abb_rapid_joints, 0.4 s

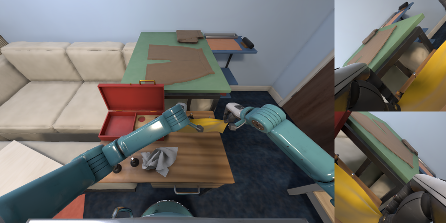R joints 21 47 -24 118 25 -67 36, 505 -284 868, 14 1 -99, 99 6 14, 0, tips 15 37 125, 17 50 125, 6 45 63. L joints 45 0 -60 94 -2 -84 53, 506 -64 868, 14 -2 -99, -97 17 -14, 0, tips 14 -39 124, 17 -51 126, 6 -45 63. Torso joints 300. Base. Head 0 50. Camera 148 0 1351, 64 0 -77, 0 -100 0
T_ROB_R: MoveAbsJ [21.3,47.1,-24.0,117.5,25.0,-66.6,36.0], vmax, fine, tool0;
T_ROB_R: g_MoveTo 0.0;
T_ROB_R: Set_thumb [14.7,36.9,125.4];
T_ROB_R: Set_index [16.8,50.1,125.2];
T_ROB_R: Set_middle [6.1,44.7,63.0];
T_ROB_L: MoveAbsJ [45.5,0.1,-60.4,93.8,-2.3,-84.2,52.8], vmax, fine, tool0;
T_ROB_L: g_MoveTo 0.0;
T_ROB_L: Set_thumb [13.8,-38.9,124.4];
T_ROB_L: Set_index [16.6,-51.5,125.6];
T_ROB_L: Set_middle [6.3,-44.8,62.6];
Set_torso [300.4];
Set_base [0.0,0.0,0.0];
Set_head [-0.1,49.9];

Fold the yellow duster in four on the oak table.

T_ROB_R: MoveAbsJ [19.4,47.2,-24.1,117.1,23.6,-64.1,36.0], vmax, fine, tool0;
T_ROB_R: Set_thumb [17.7,60.8,116.4];
T_ROB_R: Set_index [20.9,31.0,117.1];
T_ROB_R: Set_middle [6.1,44.5,63.6];
T_ROB_L: MoveAbsJ [44.9,0.8,-61.8,93.5,-2.8,-83.1,54.3], vmax, fine, tool0;
T_ROB_L: Set_thumb [16.9,-57.9,117.1];
T_ROB_L: Set_index [20.6,-31.1,116.6];
Set_torso [299.5];
Set_base [-0.2,-0.2,0.0];
